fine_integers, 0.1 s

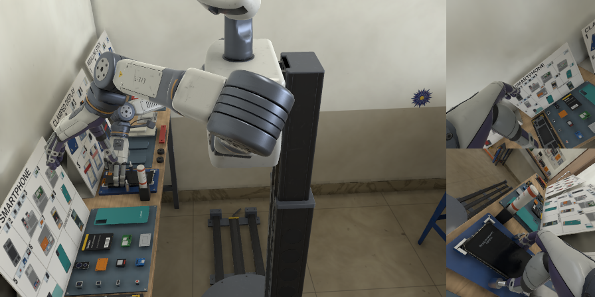R 447 -169 28, 16 2 -99, -4 100 1, 67, tips 15 4 124, 24 85 126, 6 86 125, -10 43 56, -22 41 51. L 390 260 400, 0 0 -100, -100 0 0, 96, tips 15 12 123, 21 -106 124, 4 -106 125, -13 -107 122, -28 -104 102. Base. Camera 104 1003 902, -1 -84 -55, -100 2 -2
44680,-16852,2751,-561,29779,199,6676,1485,387,12435,2396,8544,12561,603,8584,12513,-997,4304,5558,-2170,4146,5077,38989,26012,39957,22213,-22215,-2,9600,1506,1199,12309,2110,-10566,12423,399,-10620,12530,-1255,-10691,12154,-2815,-10437,10222,0,0,0

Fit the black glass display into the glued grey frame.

44667,-16848,2749,-558,29862,241,7230,1485,-12,12435,2396,8944,12561,603,8984,12513,-1031,4249,5566,-2128,4145,5074,38998,26008,39957,22212,-22213,-3,9600,1502,1198,12309,2112,-10566,12424,399,-10620,12530,-1257,-10691,12154,-2816,-10436,10223,-1,-24,-6
